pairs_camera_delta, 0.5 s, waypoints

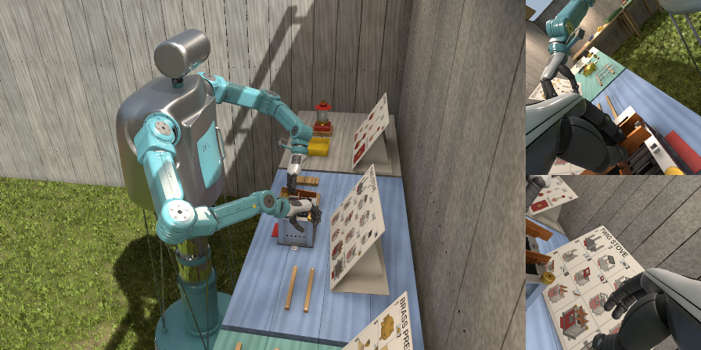R 148 166 1456, 34 74 58, 85 -51 14, 32, tips 16 23 124, 24 71 125, 6 70 125. L 116 56 1695, 1 91 42, 20 -42 89, 0, tips 15 -40 124, 25 -51 125, 7 -53 125. Base. Camera 1073, -3 -87 -50

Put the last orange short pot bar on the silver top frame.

R: position x=+1 y=-1 z=+0 rotation rx=-0.1 ry=+0.1 rz=+0.0 grip=+1 thumb thumb_x=+0 thumb_y=+0 thumb_z=+0 index index_x=+0 index_y=+0 index_z=+0 middle middle_x=+0 middle_y=+0 middle_z=+0 | L: position x=+1 y=+0 z=+1 rotation rx=-0.1 ry=-2.3 rz=-3.3 thumb thumb_x=+4 thumb_y=-19 thumb_z=-7 index index_x=-4 index_y=+10 index_z=-5 middle middle_x=-1 middle_y=+8 middle_z=-4 | base forward=+0 left=+0 turn_left=+0.0
